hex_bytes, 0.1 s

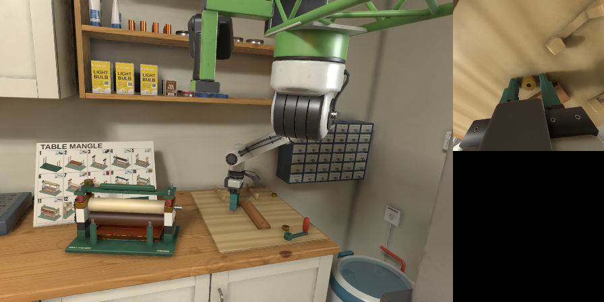R 63 497 1111, 0 100 0, 23 0 97, 42. Base. Camera 1423, 1 23 97, 100 -6 0

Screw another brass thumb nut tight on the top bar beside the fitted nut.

8008008008008008008D7800800800
